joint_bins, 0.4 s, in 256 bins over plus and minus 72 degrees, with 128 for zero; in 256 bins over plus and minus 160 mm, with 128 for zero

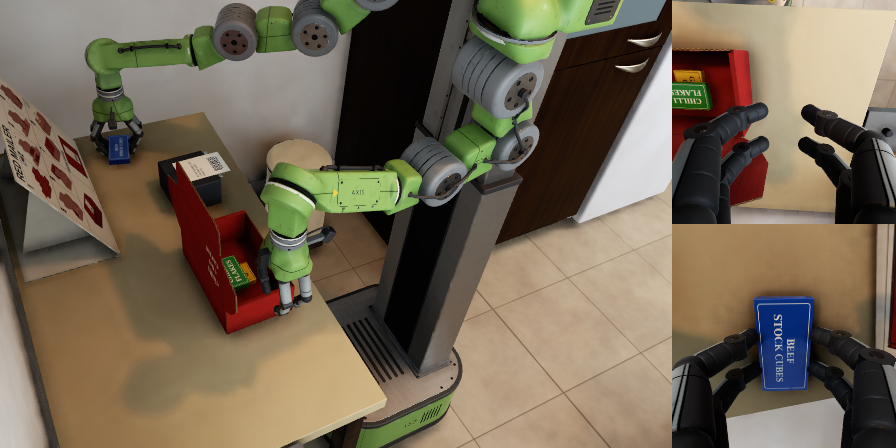R joints 29 42 25 13 28 -94 13, 588 -474 19, 0 -1 -100, 97 -23 0, 44, tips 19 -29 146, 18 31 147, -18 30 146, -18 -30 146. L joints 6 -26 96 41 60 -145 -36, 474 230 175, 0 -3 -100, -2 100 -3, 30, tips 18 23 146, 18 -23 147, -18 -22 146, -18 23 147. Torso joints 776. Base. Camera 814 858 1062, -40 -59 -70, -87 47 11

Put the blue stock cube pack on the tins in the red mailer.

127 113 153 138 141 101 137 60 128 128 128 128 128 128 128 128 128 128 128 128 128 129 125 131 129 127 129 60 128 128 128 128 128 128 128 128 128 128 128 128 130 128 128 128
